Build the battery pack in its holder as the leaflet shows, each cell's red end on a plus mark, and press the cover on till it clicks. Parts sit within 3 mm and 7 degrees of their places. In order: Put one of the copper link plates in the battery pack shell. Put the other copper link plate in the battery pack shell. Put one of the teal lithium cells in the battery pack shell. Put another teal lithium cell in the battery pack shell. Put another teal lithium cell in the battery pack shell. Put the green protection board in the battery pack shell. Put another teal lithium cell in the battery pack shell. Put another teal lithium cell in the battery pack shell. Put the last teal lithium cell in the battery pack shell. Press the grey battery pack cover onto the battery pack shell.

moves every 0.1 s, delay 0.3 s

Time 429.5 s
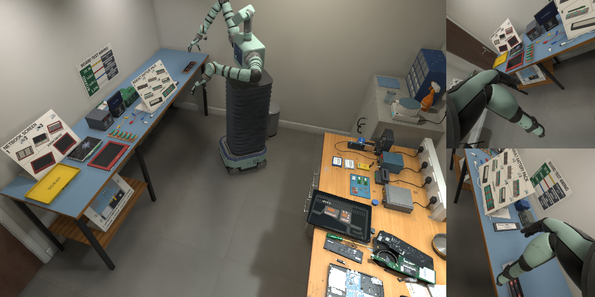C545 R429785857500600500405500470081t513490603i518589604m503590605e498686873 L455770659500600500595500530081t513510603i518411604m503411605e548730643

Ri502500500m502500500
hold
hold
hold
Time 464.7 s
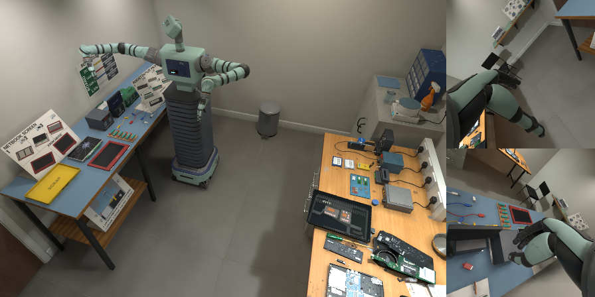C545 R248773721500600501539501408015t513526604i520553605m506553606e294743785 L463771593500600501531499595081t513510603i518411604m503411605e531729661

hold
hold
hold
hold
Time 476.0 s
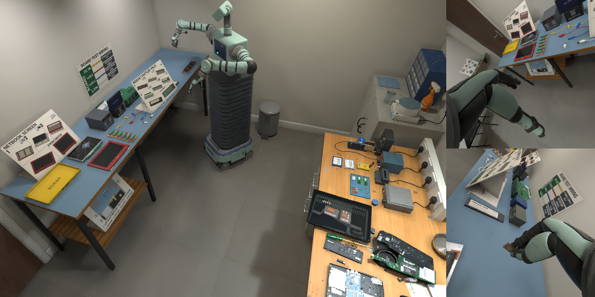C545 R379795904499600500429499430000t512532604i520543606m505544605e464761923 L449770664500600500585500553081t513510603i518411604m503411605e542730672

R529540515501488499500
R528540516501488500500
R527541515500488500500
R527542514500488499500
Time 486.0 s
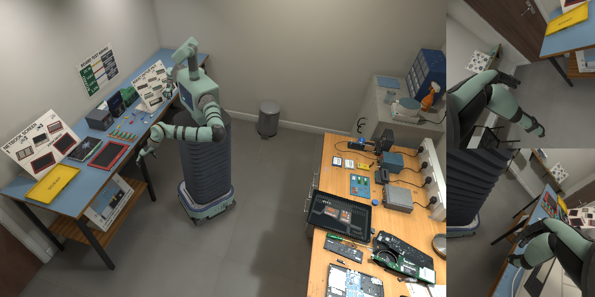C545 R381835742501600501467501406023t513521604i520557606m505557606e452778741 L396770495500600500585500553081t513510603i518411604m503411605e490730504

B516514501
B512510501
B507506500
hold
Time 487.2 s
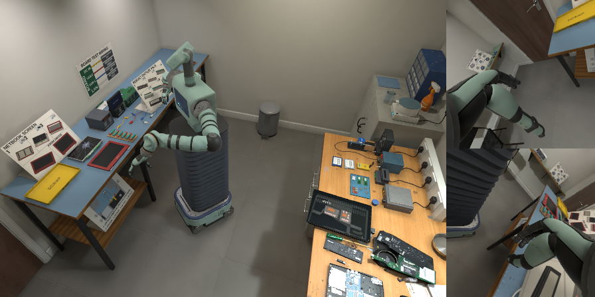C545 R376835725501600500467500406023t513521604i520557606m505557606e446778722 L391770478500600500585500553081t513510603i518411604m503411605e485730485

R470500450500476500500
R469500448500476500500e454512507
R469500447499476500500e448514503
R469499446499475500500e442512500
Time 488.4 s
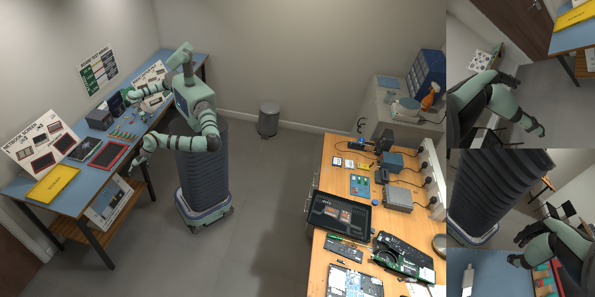C545 R339837662500600501562500421023t513521604i520557606m505557606e387789719 L391770477500600500585500553081t513510603i518411604m503411605e485730486

R473505453499475501500e459502442
R482511467499480501500
R492516483499485501500
R498511495500492502500
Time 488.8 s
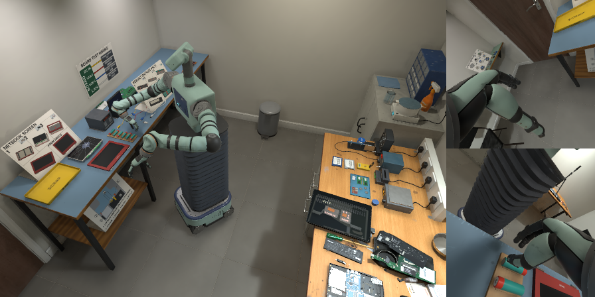C545 R326838639501600501587499450023t513521604i520557606m505557606e362791697 L391770477500600500585500553081t513510603i518411604m503411605e485730486

R501503500
hold
hold
R501507502499500500500
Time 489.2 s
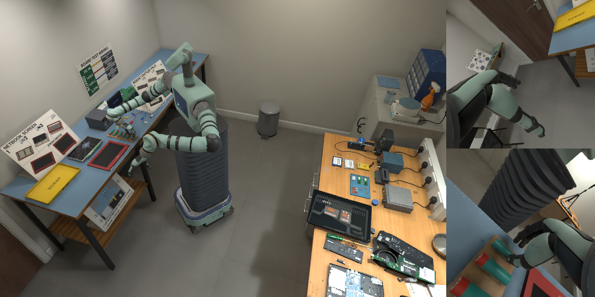C545 R322844632500600501595500468023t513521604i520557606m505557606e354792682 L391770477500600500585500553081t513510603i518411604m503411605e485730486

R501515504
R502514503
R502509501
R501504501500501500500
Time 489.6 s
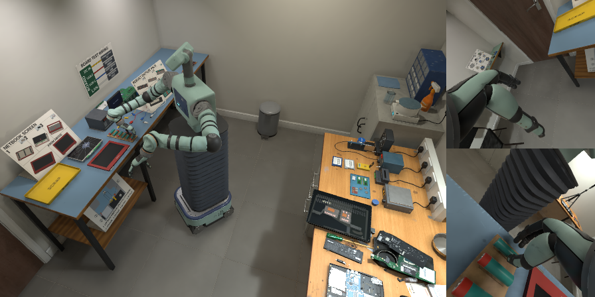C545 R322846633500600500595500468023t513521604i520557606m505557606e355793682 L391770477500600500585500553081t513510603i518411604m503411605e485730486

hold
hold
Rt500503500i500496500m500496500
Rt500505500i500494500m500494500
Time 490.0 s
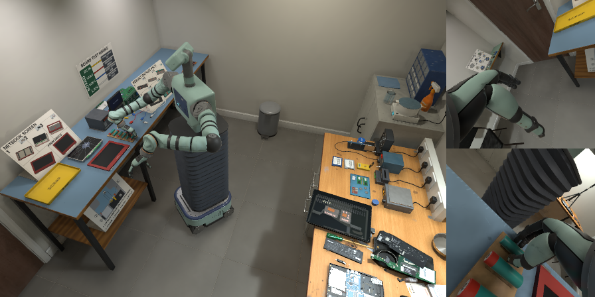C545 R323850633500600500594499467023t513521604i520557606m505557606e356795680 L391770477500600500585500553081t513510603i518411604m503411605e485730486

Ri500494500
Rt500504500i500494499m500494499
Rt500501499i500498499m500498499
Rt500506498i499496498m500497498
R500498501t500509497m500497498
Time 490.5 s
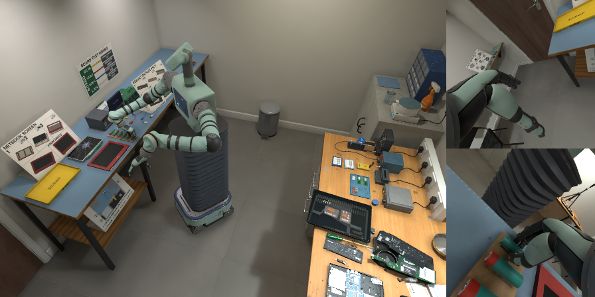C545 R323850633500600500594500467016t513524605i520552606m505553606e356795680 L391770477500600500585500553081t513510603i518411604m503411605e485730486

R500493500i499496499
R501486500
R501475501500503500500t501508498
R501464501500506500500
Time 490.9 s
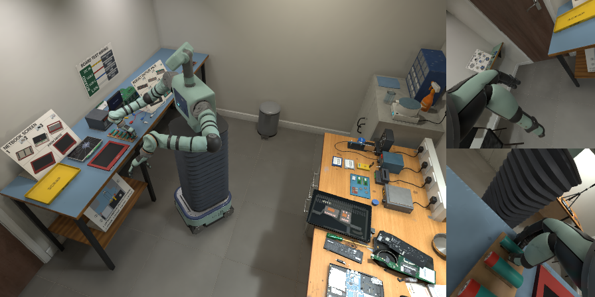C545 R322850633500600500594500467015t513524604i520551605m505552605e356795680 L391770477500600500585500553081t513510603i518411604m503411605e485730486

R501454501499509500500
R500448501499511500500e493478519
R500445501500512499500e492475517
R500445501500512499500e491473517
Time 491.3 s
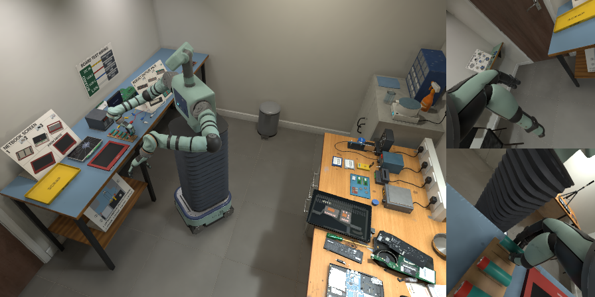C545 R322840633500600500593500463014t513525604i520551605m506552605e354791686 L391770477500600500585500553081t513510603i518411604m503411605e485730486

R500449501500511499500
R500456500499509499500
R500473500499505499500
hold
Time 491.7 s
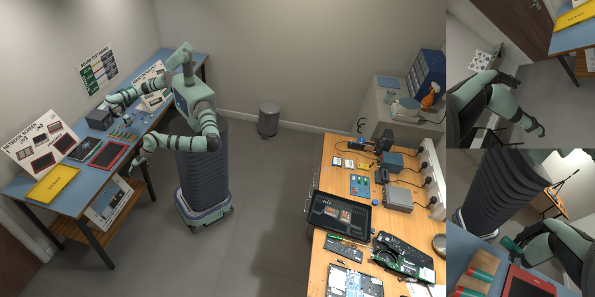C545 R322820634499600500586501449014t513525604i520551605m506552605e351780694 L391770477500600500585500553081t513510603i518411604m503411605e485730486

R501498501
hold
hold
hold
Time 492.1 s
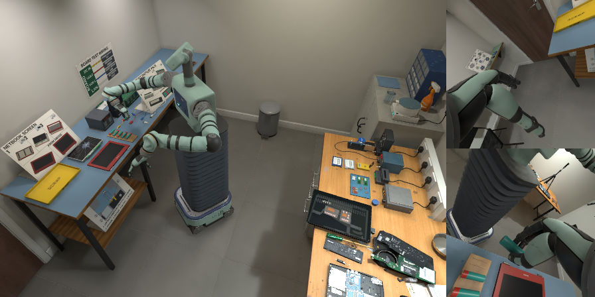C545 R322805633500600500580500440014t513525604i520551605m506552605e349773698 L391770477500600500585500553081t513510603i518411604m503411605e485730486

B498498498
B492492494
B484483487
B476474481
B469466475
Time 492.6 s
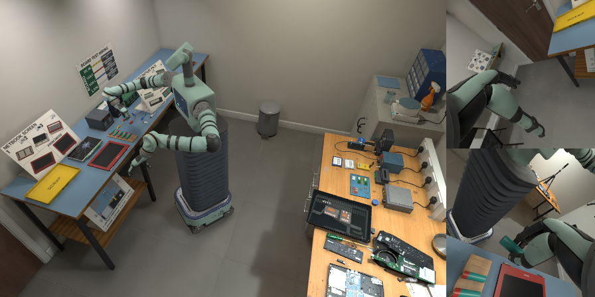C545 R322805634500600500580500440014t513525604i520551605m506552605e350773699 L390771477500600500585500553081t513510603i518411604m503411605e485730486

B463461470
B459457467
B457455465
B457454465
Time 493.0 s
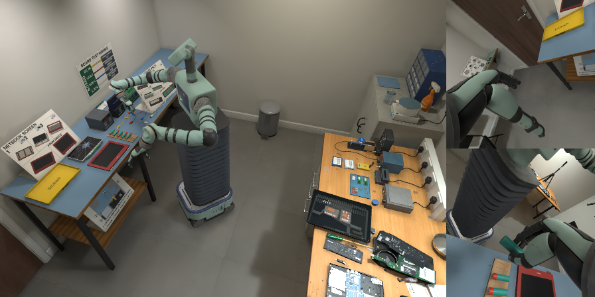C545 R326805654500600500577500436014t513525604i520551605m506552605e358773719 L386771494500600501587500549081t513510603i518411604m503411605e481729498

B458456466
B461459469
B466464473
B473471478
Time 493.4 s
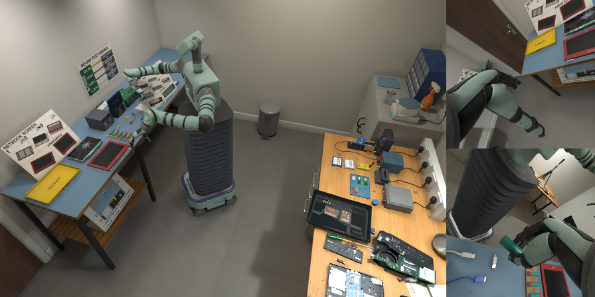C545 R339805699500600499569500427014t513525604i520551605m506552605e375773753 L379770533500600500593500538081t513510603i518411604m503411605e474730522

B481479484
B489488490
Rt502508498 B495494495
B495491495
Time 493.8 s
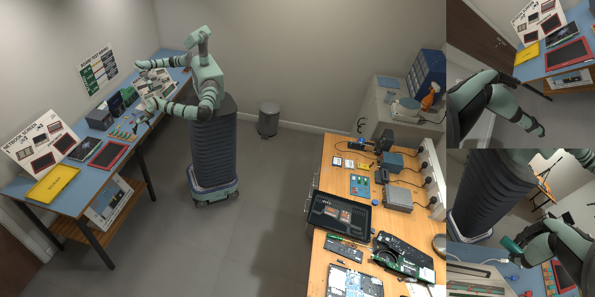C545 R350806728500600499563499422014t513525604i520551605m506552605e391773779 L378769559500600499595500531081t513510603i518411604m503411605e471730541

B491482489
B485472482
B480462476
B475453471
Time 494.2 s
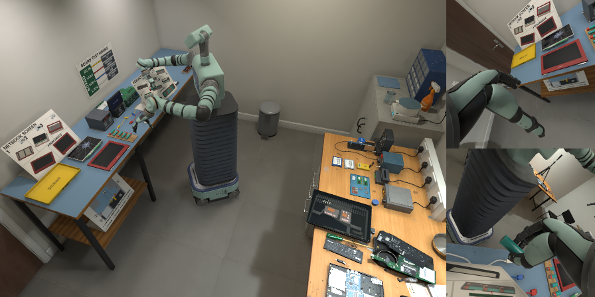C545 R352805732500600500561500421015t513525604i520551605m506552605e396773787 L376771563500600501596499529081t513510603i518411604m503411605e470730546

B472448467
B470445465
B470445465
B471446466
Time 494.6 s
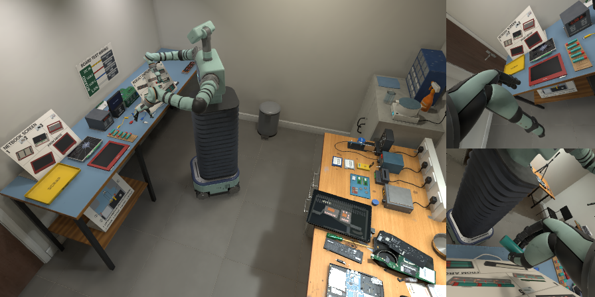C545 R362806763500600499555500416015t514525604i520551605m506552605e408773810 L372770593500600500598500521081t513510603i518411604m503411605e464729564

B472450468
B475455471
B480463476
B486472482
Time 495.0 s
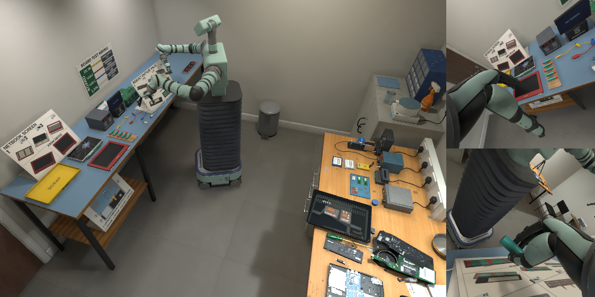C545 R377806800500600499545499411015t514525604i520551605m506552605e428773842 L369770630500600500599500510081t513510603i518411604m503411605e458730592

B491483489
hold
hold
hold
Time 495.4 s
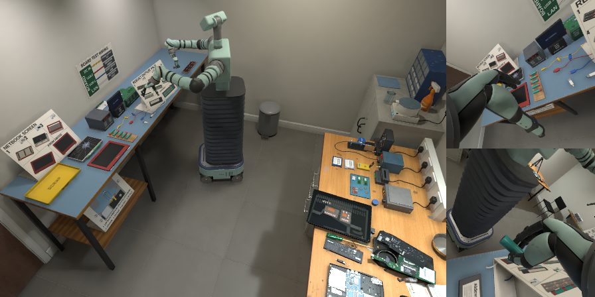C545 R389806822499600499540499408015t514525604i520551605m506552605e443773863 L370769652500600499600500504081t513510603i518411604m503411605e455730611

hold
hold
hold
hold
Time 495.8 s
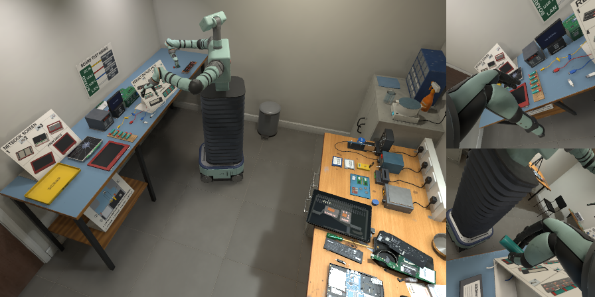C545 R389805822500600500539500408015t514525604i520551605m506552605e445773864 L369771652500600500600500504081t513510603i518411604m503411605e455730613

hold
hold
hold
R503503514500510500500
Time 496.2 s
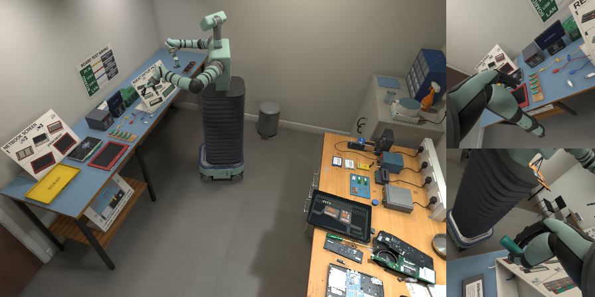C545 R389806824500600499539499408015t514525604i520551605m506552605e445773865 L370770654500600500600500503081t513510603i518411604m503411605e455730613

R506509530500520500500
R509512540500527500500
R509514545500530500500
R508515547500532501500e537510506
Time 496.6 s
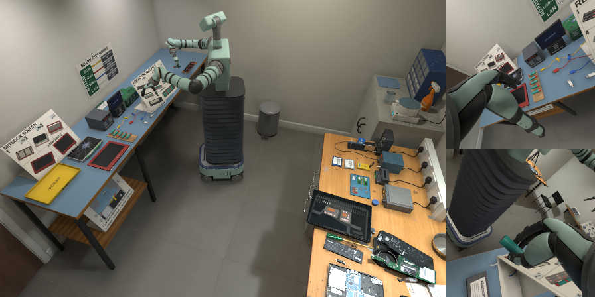C545 R390807827500600500529500404015t514525604i520551605m506552605e448773866 L369770653500600500600500503081t513510603i518411604m503411605e455730613

R508515546501532501500e535512502
R508515545501532500500t500508498m500497499
R507514545501532500500
R508515545501532500500
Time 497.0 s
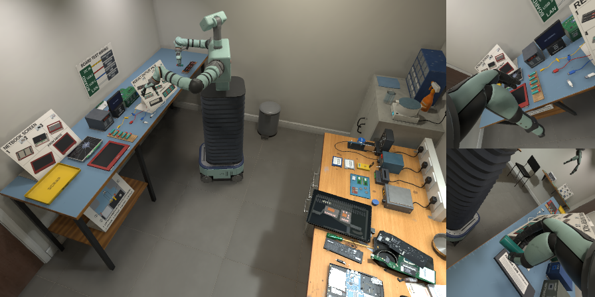C545 R393814847499600499483499401015t514525604i520551605m506552605e464776870 L370770653500600500600500503081t513510603i518411604m503411605e455730613

R508515546500533500500
R508515546500533500500
R508515546501532500500
R508515546501532500500
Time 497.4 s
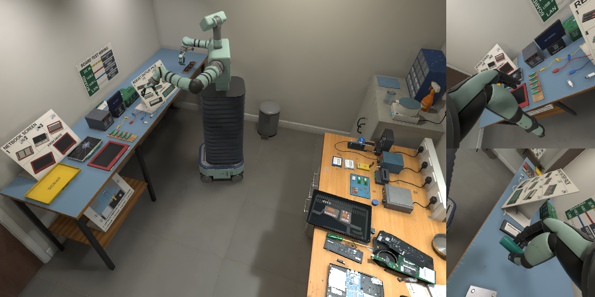C545 R396821867500600500439500421014t513525604i520551605m506552605e477779870 L369770653500600500600500503081t513510603i518411604m503411605e455730613

R507515545501533500500
R507516543501533500500
R507517542501532500500e503509494
R507517541501532500500
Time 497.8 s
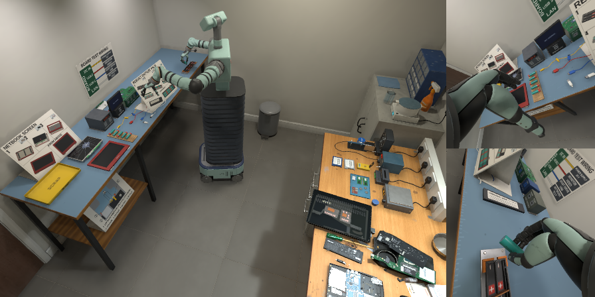C545 R399828888500600499409500459014t513525604i520551605m506552605e484782869 L370770653500600500600500503081t513510603i518411604m503411605e455730613

R506517537501531501500
R503519524501526501500
R501519512501520500500
R500511503501511500500
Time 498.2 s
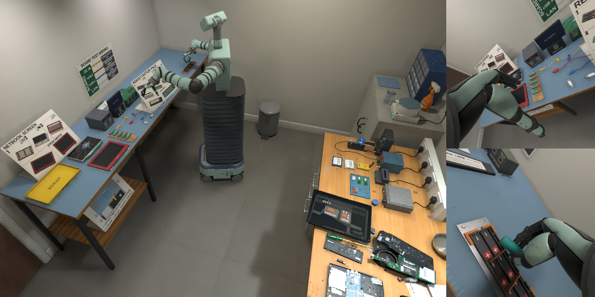C545 R402836907500600499400500507014t513525604i520551605m506552605e485785867 L370770653500600500600500503081t513510603i518411604m503411605e455730613

R500503499
hold
hold
R501502498507501498500
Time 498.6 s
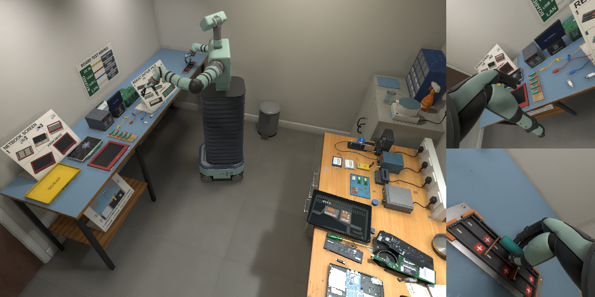C545 R403843913500600500405500531014t513525604i520551605m506552605e484787865 L369770653500600500600500503081t513510603i518411604m503411605e455730613

R501505498512502496500
R500504497511501497500
R499503497506500498500
R500501497
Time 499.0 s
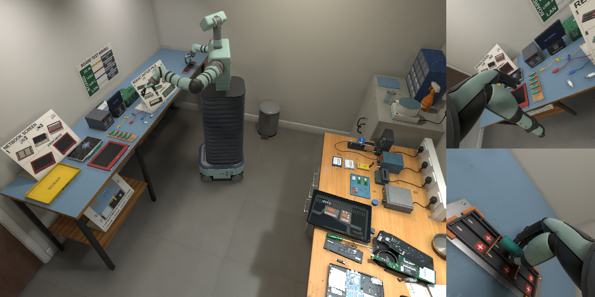C545 R403844913502600507405500532014t513525604i520551605m506552605e484788865 L370770653500600500600500503081t513510603i518411604m503411605e455730613

R500501497498500501500
R501502499493500502500
R502502501490500503500
R502501502491500503500
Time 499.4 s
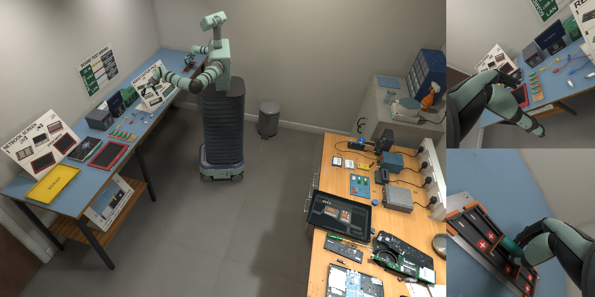C545 R403846912505599514405500532014t513525604i520551605m506552605e485789864 L369770653500600500600500503081t513510603i518411604m503411605e455730613

R501501501494500503500
R501501500
R501501500
R501500500
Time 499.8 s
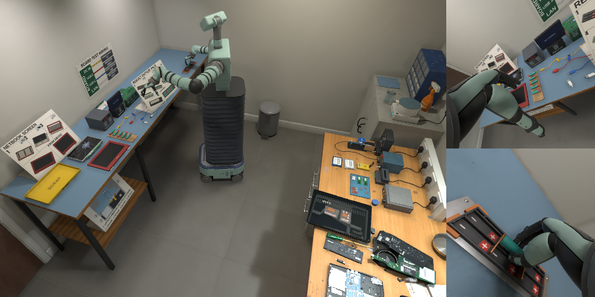C545 R403848912501600501405500532014t513525604i520551605m506552605e483789864 L370770653500600500600500503081t513510603i518411604m503411605e455730613

hold
hold
hold
hold
hold
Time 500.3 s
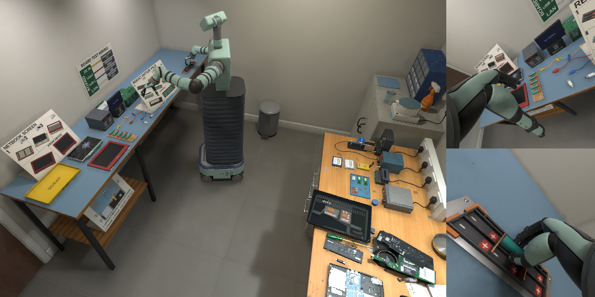C545 R403849912500600500405500532014t513525604i520551605m506552605e482790864 L370770653500600500600500503081t513510603i518411604m503411605e455730613

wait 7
Rt502508498m499497499
hold
hold
hold
hold
hold
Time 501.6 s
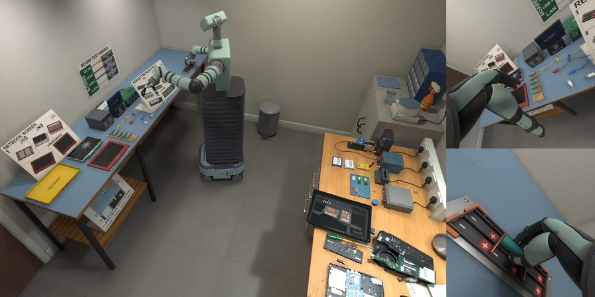C545 R403849912500600500405500532014t513525604i520551605m505552605e482790864 L369770653500600500600500503081t513510603i518411604m503411605e455730613

Rt501506499
Rt500503500i500498500m500499500
Rt500499500i500501500m500501500
hold
Rt500498500i500502500m500502500
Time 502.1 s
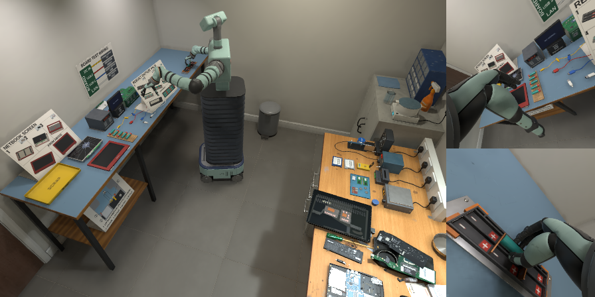C545 R403849912500600500405500532015t514525604i520552606m505552605e482790864 L369770653500600500600500503081t513510603i518411604m503411605e455730613

Ri500502500m500502500
Rt500499500i500503500m500503500
Rt500501500
Rt500501500
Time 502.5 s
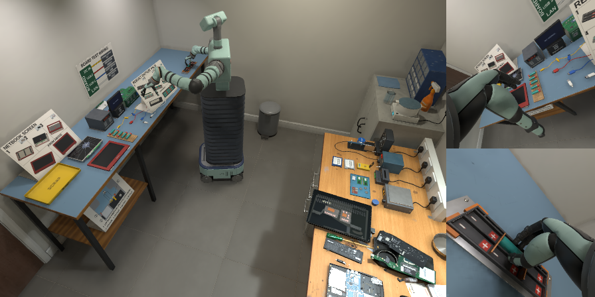C545 R403849912500600500405500532018t513523604i520553606m505554605e482790864 L370770653500600500600500503081t513510603i518411604m503411605e455730613

R501494500i500502500
R501488500t500499500i500503500m500501500
R501480498i500502500
R501473496i500501500
R498470484t499499500
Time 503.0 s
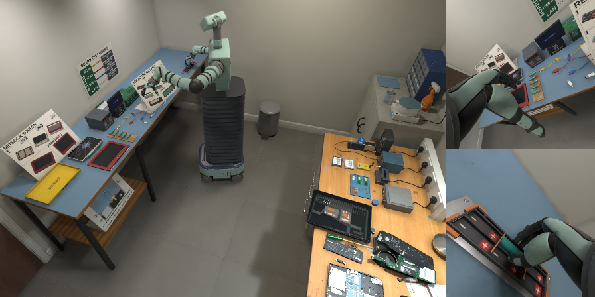C545 R403849912500600500405500532020t513523604i520555606m505556605e483789864 L370770653500600500600500503081t513510603i518411604m503411605e455730613

R495470469
R494471461
R493473458e511496501
R493475457e506498500
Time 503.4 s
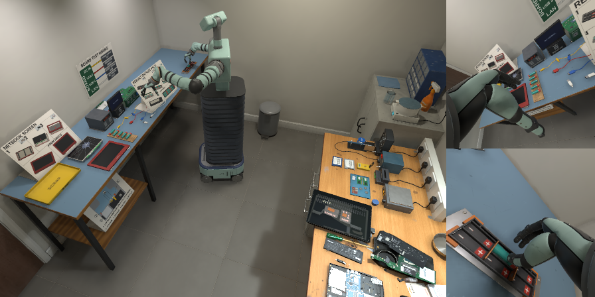C545 R402840911500600500405500533023t513522604i520558606m505557605e487785866 L369770653500600500600500503081t513510603i518411604m503411605e455730613

R493476456e503497501
R492477455e499497502
R492478455e495497503
R493478456e491496504
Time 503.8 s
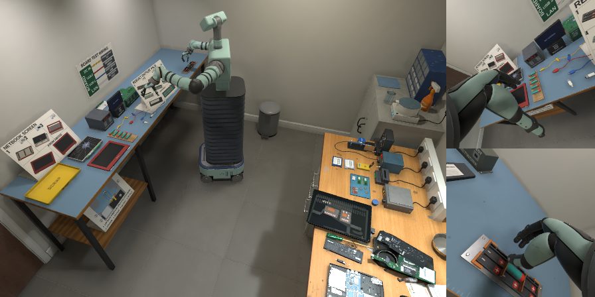C545 R399827891500600501406499533023t513522604i520558606m505557605e493783867 L370770653500600500600500504081t513510603i518411604m503411605e455730613

R493477456e488496504
R492477455e483495504
R492477456e479494505
R493479459499500499500e477494505
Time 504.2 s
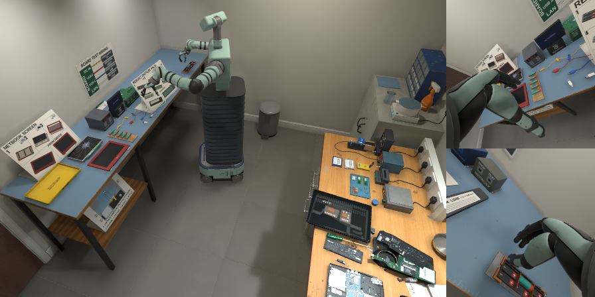C545 R396818872500600501406499533023t513522604i520558606m505557605e491782868 L370770653500600500600500503081t513510603i518411604m503411605e455730613

R494481464
R497487477
R500494491
hold
